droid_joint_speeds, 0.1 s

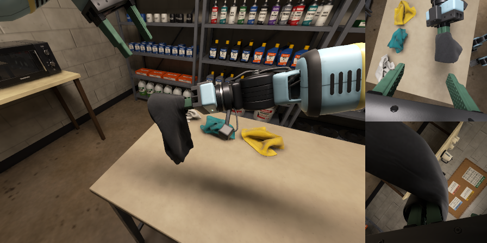R joints 152 37 -129 112 40 14 111, 515 -11 1152, 28 91 -31, -65 41 64, 4. L joints 138 11 -70 42 -66 105 -78, 579 62 1296, -2 -49 -87, -83 49 -26, 75. Torso joints 429. Base. Head -6 37. Camera 188 -8 1352, 79 -8 -61, -10 -100 0

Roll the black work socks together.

[-0.11, 0.02, -0.11, 0.03, 0.79, -0.09, -0.35, 1.00, -0.05, 0.03, 0.00, 0.06, 0.00, -0.03, 0.02, 0.32, 0.012, 0.000, 0.000, 0.00, 0.00, 0.00]
